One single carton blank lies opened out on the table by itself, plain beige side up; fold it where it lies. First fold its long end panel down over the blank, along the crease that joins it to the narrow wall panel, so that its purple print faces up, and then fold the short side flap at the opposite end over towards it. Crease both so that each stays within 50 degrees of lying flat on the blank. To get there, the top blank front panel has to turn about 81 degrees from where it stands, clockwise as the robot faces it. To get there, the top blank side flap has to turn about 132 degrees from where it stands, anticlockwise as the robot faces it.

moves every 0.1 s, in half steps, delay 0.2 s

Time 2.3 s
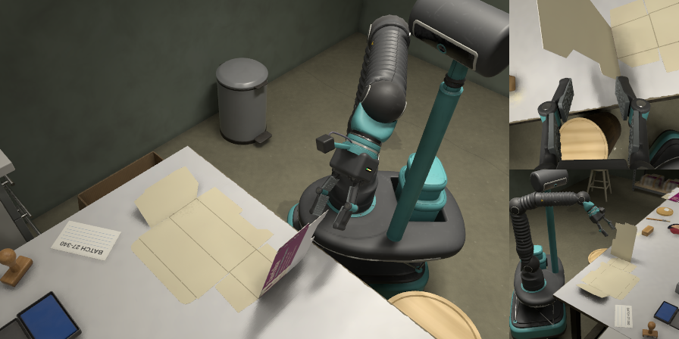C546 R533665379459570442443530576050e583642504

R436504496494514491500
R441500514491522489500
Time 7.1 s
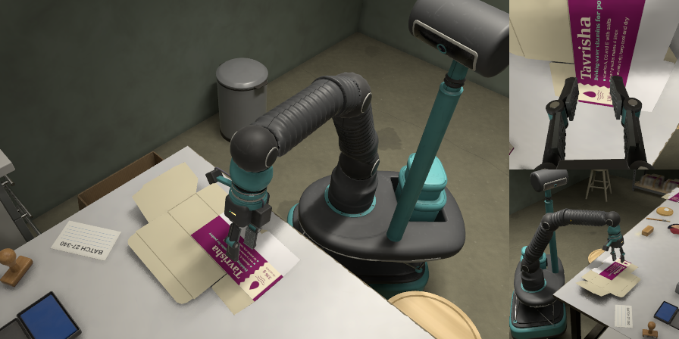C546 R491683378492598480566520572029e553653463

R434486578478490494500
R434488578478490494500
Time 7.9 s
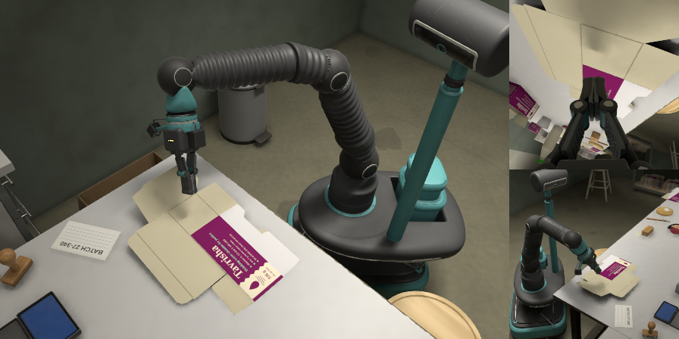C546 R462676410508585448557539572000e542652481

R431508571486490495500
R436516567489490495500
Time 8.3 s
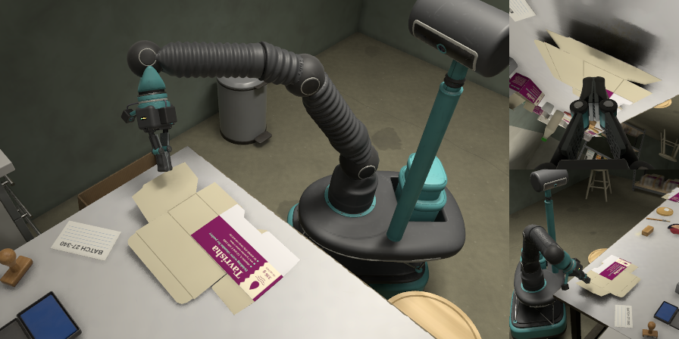C546 R447676426515578440554544572000e527658486

R484508518
hold
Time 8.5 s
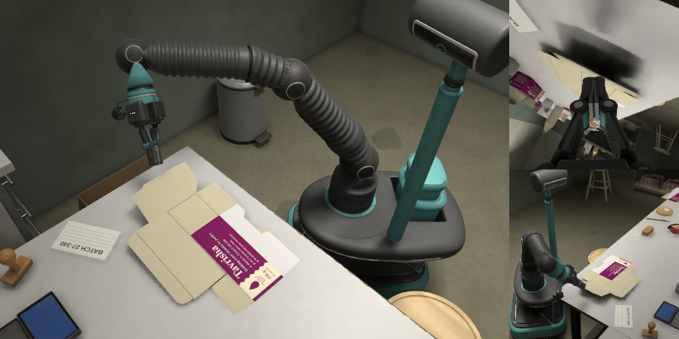C546 R442678431518577438552545572000e520663487

R500500500
hold
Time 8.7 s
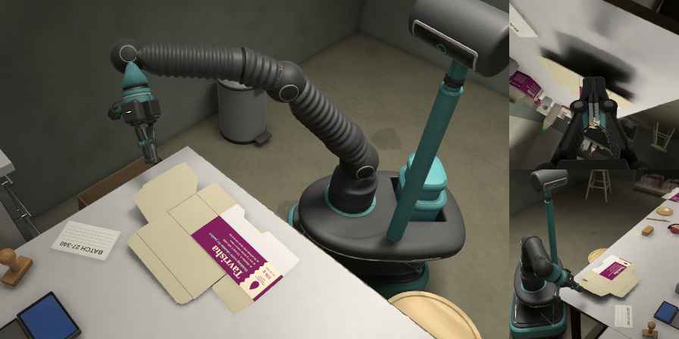C546 R439680434520575438552546572000e518664488

hold
R502522497
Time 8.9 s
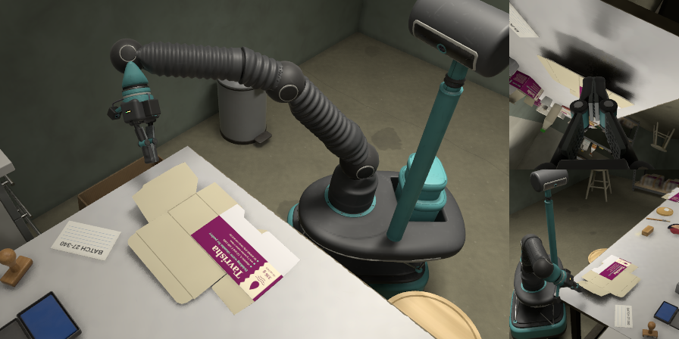C546 R439680434520576438551546572000e518664488

R506542492
R516546482
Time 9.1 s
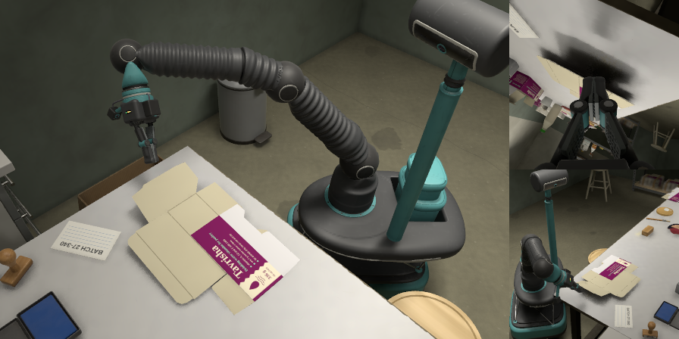C546 R439680434520576438551546572000e518664488

R527534473
R533514465
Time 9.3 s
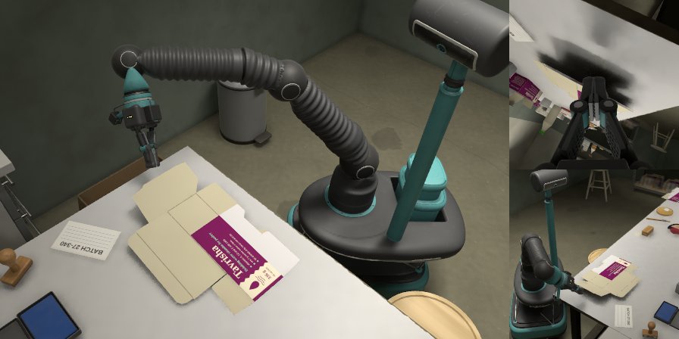C546 R439685434520576438552546572000e520663488

R534492463500502503500
R531472468505504506500
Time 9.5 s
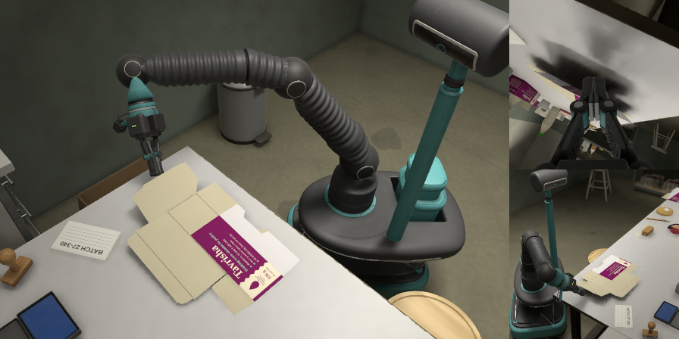C546 R442689431520575438552546572000e523660488

R528458471509504509500
R528454471512506511500
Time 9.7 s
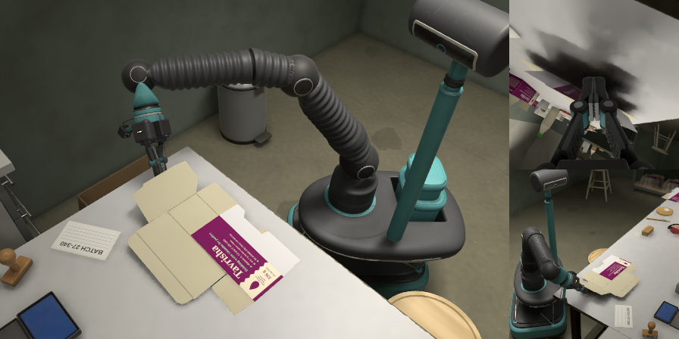C546 R446688427520576438552546572000e527658487

R531458468515510513500
R538468461519514519500
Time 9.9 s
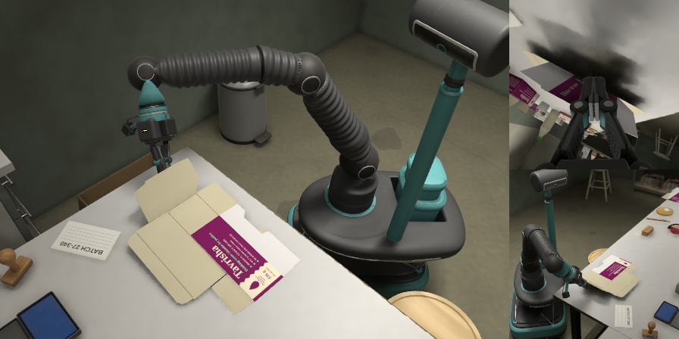C546 R449684424516578440551546573000e530656485

R542482456522516521500
R542496456524516518500
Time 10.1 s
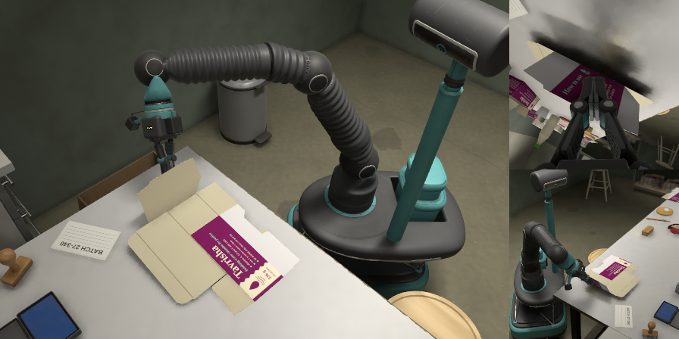C546 R452679420510582443552544573000e535654484

R539508459527518514500
R538518461527520514500
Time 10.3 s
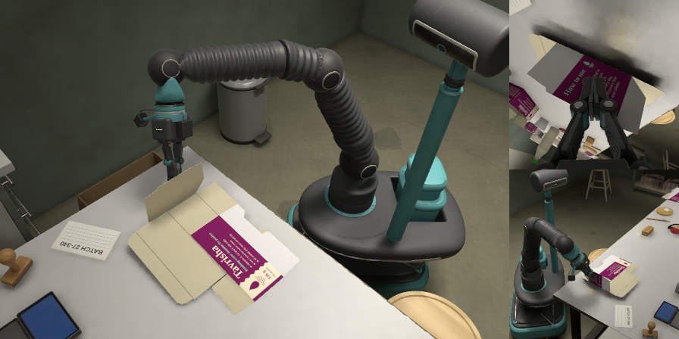C546 R457677416501587450553542574000e541651483

R535520461527520514500
R530526465525520513500
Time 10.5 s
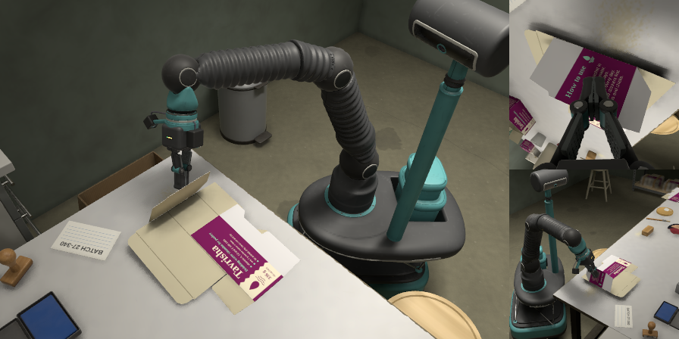C546 R461678411493591459555538574000e546650481

R529528467521518513500
R528528471516514509500
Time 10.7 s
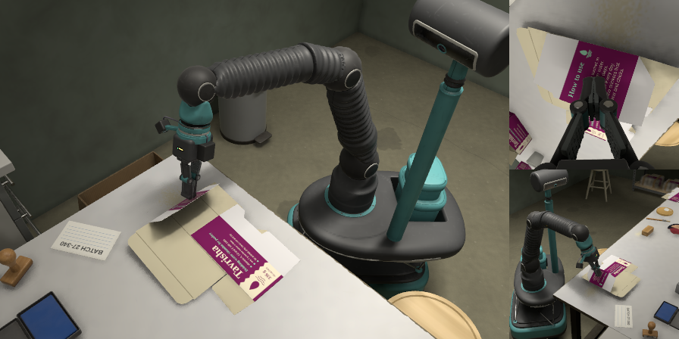C546 R465680407485594469559534573000e550649479

R523528475511510505500
R517528483508508503500
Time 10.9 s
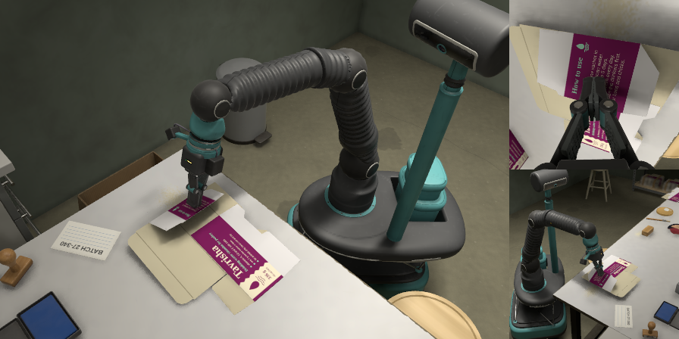C546 R468683404479595477562531572000e553648477

R512526487
R509524491
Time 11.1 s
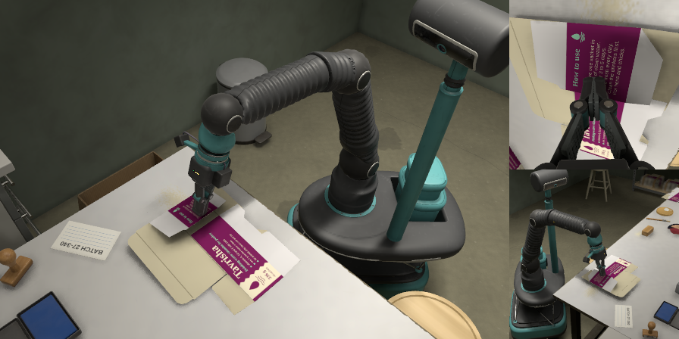C546 R470686401475595482564530571000e554648475

R505520496
R503512500
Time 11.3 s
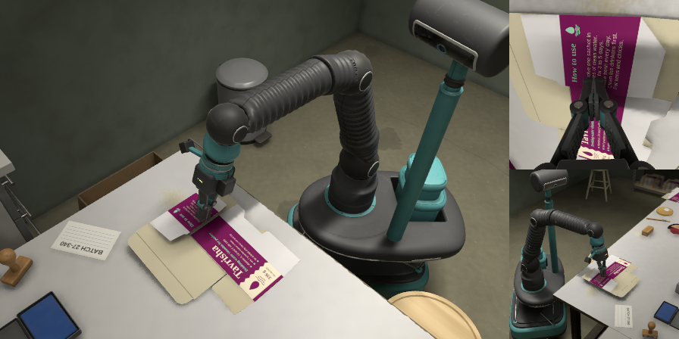C546 R472689399475595485566529570000e555648475

hold
R500502500500500500500
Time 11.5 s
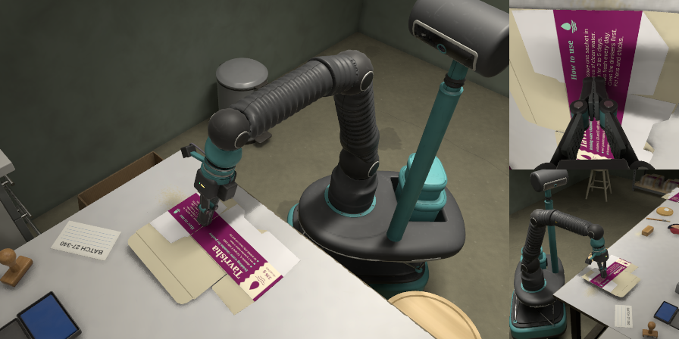C546 R472692399475595485566529570000e555648475

hold
hold
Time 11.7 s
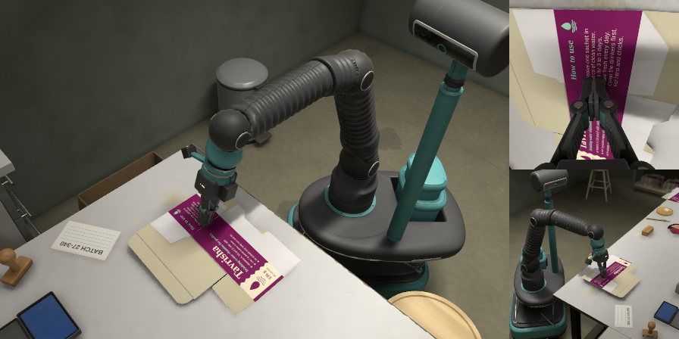C546 R472692399474595484566529570000e556648475

hold
R492484507500498500540
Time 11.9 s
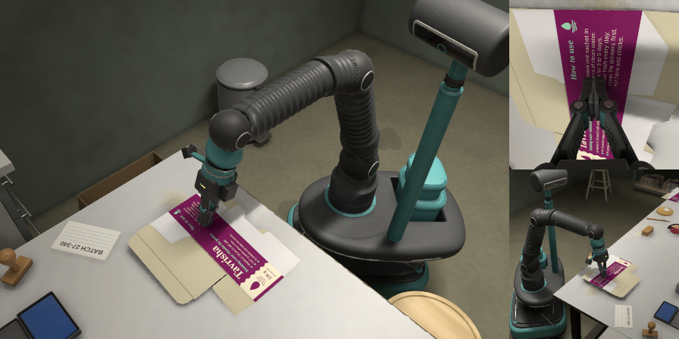C546 R473692399474595484566529570000e556648475

R485462514498496499540
R485444521498496499540
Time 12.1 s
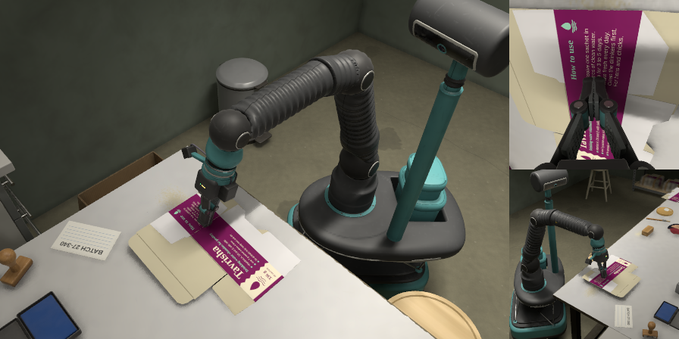C546 R473692399474595484566529570000e556648475

R490440525498494499540
R495434531497492500540
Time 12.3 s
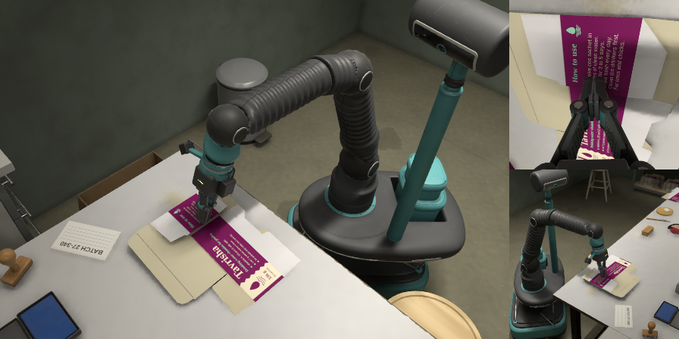C546 R472689400474595484565529570000e555648475

R497428538496492502540
R504424545495492504540
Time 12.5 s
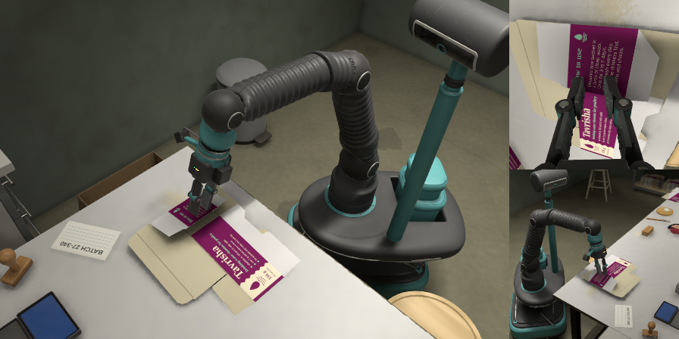C546 R470682403476595483563529572033e554649476

R510424551495494504531
R526432556496494505500
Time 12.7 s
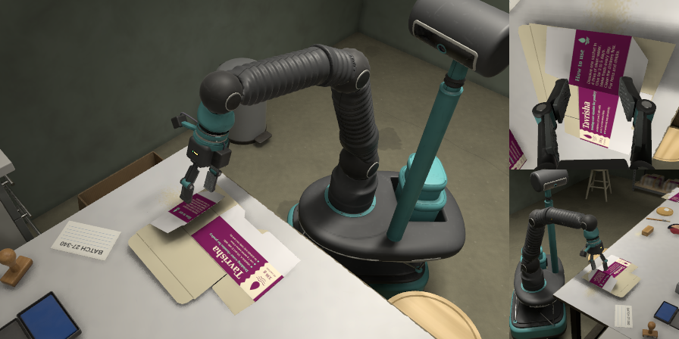C546 R470674407476595481561531573066e554648477

R538446553500496507500
R541460542500498507500
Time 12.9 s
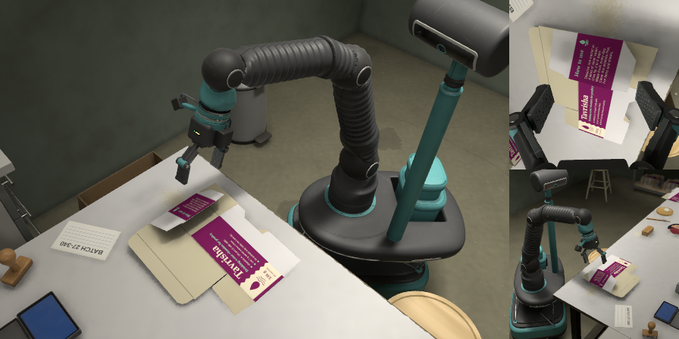C546 R470668410475594479559532574093e556647480

R530476530499498504500
R517488517
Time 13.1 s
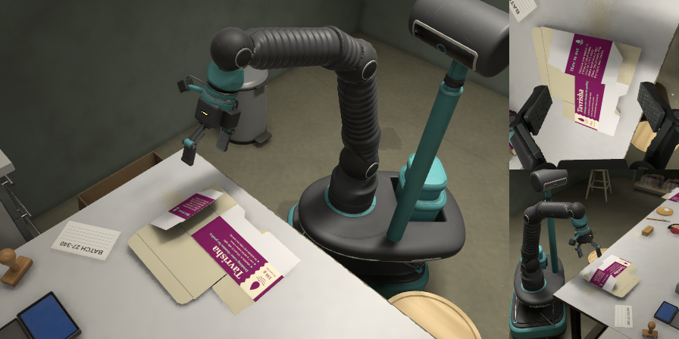C546 R474660418473593477556535575096e560645484

hold
hold
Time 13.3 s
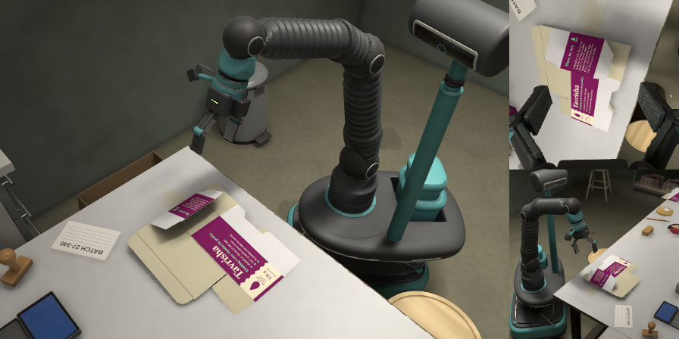C546 R478657421471593476555536575096e564644488

hold
hold
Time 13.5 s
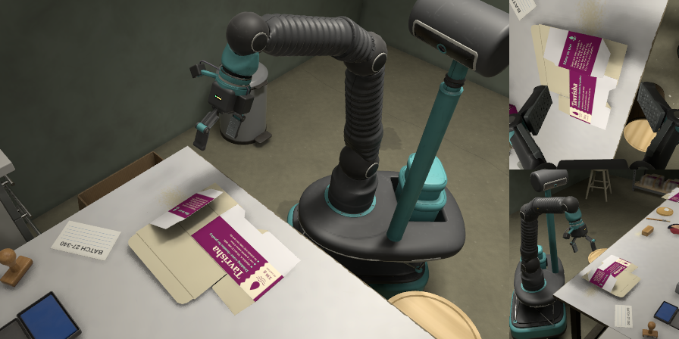C546 R479656422471593476555537575096e565644488

hold
hold
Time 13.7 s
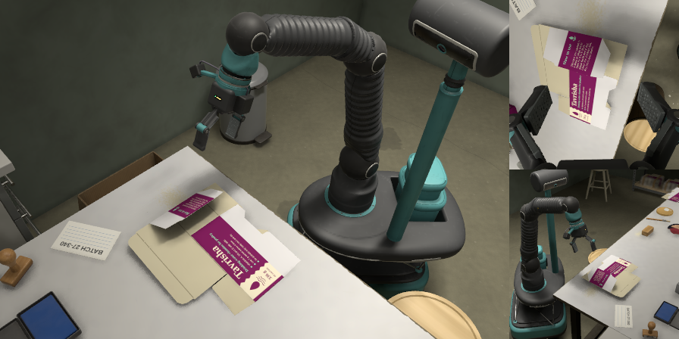C546 R479656422471593476555536575096e565644488

hold
hold
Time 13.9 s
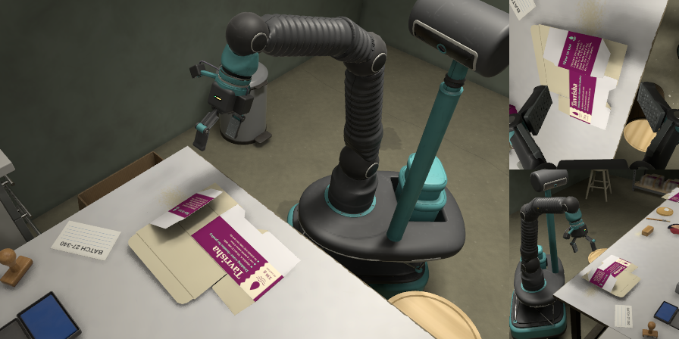C546 R479656422471593476555536575096e565644488

hold
hold
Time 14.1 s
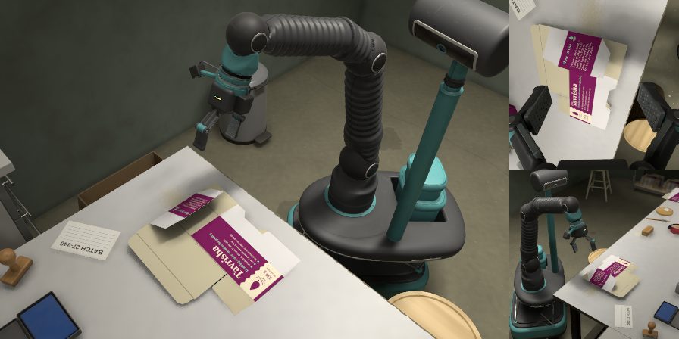C546 R479656422471593476555536575096e565644488

hold
hold
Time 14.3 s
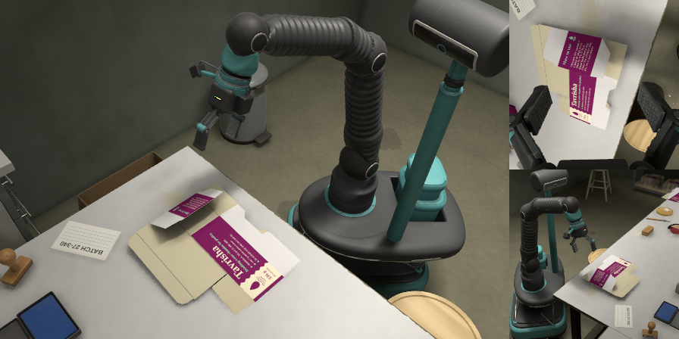C546 R479656422471593476555536575096e565644488

hold
hold
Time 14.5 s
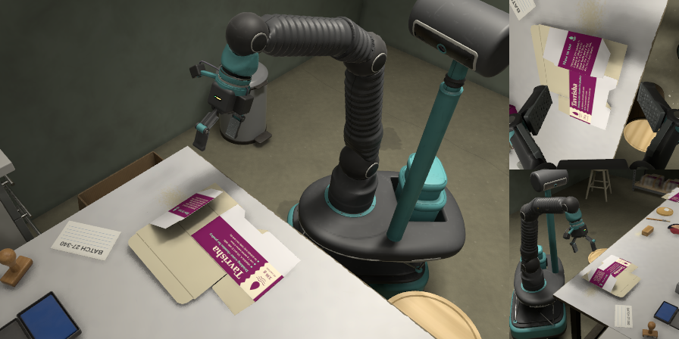C546 R479656422471593476555536575096e565644488

done
